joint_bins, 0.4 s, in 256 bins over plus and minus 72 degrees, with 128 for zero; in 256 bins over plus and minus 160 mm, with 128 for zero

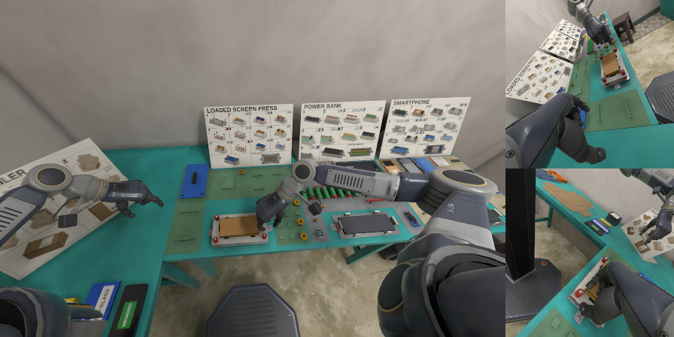R joints 48 76 -106 101 110 -61 -58, 333 -81 99, -14 -3 -99, -26 97 0, 15, tips 15 26 124, 15 69 125, 7 43 71, -10 41 64, -21 39 58. L joints 86 78 -93 95 111 -70 -65, 403 325 153, 0 -1 -100, -37 93 -1, 51, tips 15 -2 124, 15 -92 126, 6 -44 74, -10 -40 66, -21 -39 59. Torso joints 611. Base. Camera 111 -5 667, 65 -6 -76, -8 -100 0

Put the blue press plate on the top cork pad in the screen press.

151 135 135 130 131 127 126 39 128 128 128 128 128 128 128 128 130 128 127 129 128 128 129 116 128 121 126 112 155 165 135 128 128 128 128 128 128 128 128 128 128 128 128 128 128 128 128 128 128 128
